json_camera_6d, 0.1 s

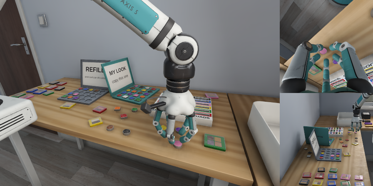R 106 126 448, 4 92 39, 45 -36 82, 39, tips 0 -27 146, 26 -9 147, 16 22 147, -16 22 147, -26 -8 147. Base. Camera 333, -4 -92 -38
{"arm": {"position": [0.106, 0.126, 0.448], "rotation": [-0.894, -0.143, 0.424, 0.446, -0.363, 0.818], "gripper": 0.039, "thumb": [0.000, -0.027, 0.146], "index": [0.026, -0.009, 0.147], "middle": [0.016, 0.022, 0.147], "ring": [-0.016, 0.022, 0.147], "little": [-0.026, -0.008, 0.147]}, "base": [0.000, 0.000, 0.000]}

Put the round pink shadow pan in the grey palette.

{"arm": {"position": [0.117, 0.141, 0.445], "rotation": [-0.894, -0.136, 0.428, 0.447, -0.362, 0.818], "gripper": 0.039, "thumb": [0.000, -0.028, 0.147], "index": [0.027, -0.008, 0.147], "middle": [0.016, 0.022, 0.147], "ring": [-0.016, 0.022, 0.147], "little": [-0.026, -0.009, 0.147]}, "base": [0.000, 0.000, 0.000]}
